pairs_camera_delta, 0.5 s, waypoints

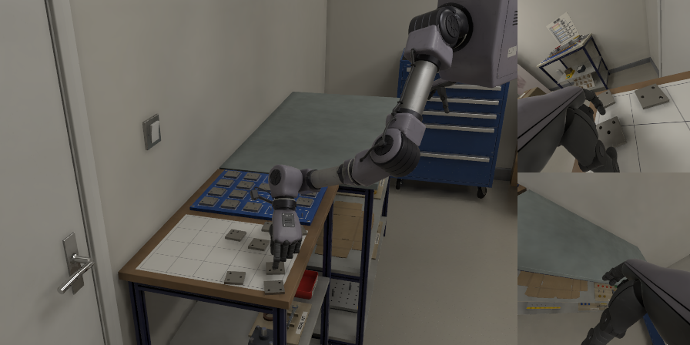R 696 -259 2104, 2 92 40, -68 -28 68, 96, tips 15 -12 123, 26 105 124, 5 106 125, -16 106 122, -40 102 103. L 45 237 1419, -13 91 40, -14 -41 90, 37, tips 15 -10 115, 24 -82 116, 5 -44 74, -11 -40 66, -27 -38 59. Base. Camera 809, -2 -92 -40

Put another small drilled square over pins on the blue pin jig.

R: position x=+0 y=+0 z=+0 | L: position x=+0 y=+4 z=+0 rotation rx=-0.2 ry=-0.1 rz=-0.2 grip=-1 thumb thumb_x=+0 thumb_y=+0 thumb_z=+0 index index_x=+0 index_y=+0 index_z=+0 middle middle_x=+0 middle_y=+0 middle_z=+0 ring ring_x=+0 ring_y=+0 ring_z=+0 little little_x=+0 little_y=+0 little_z=+0 | base forward=+0 left=+1 turn_left=+0.0
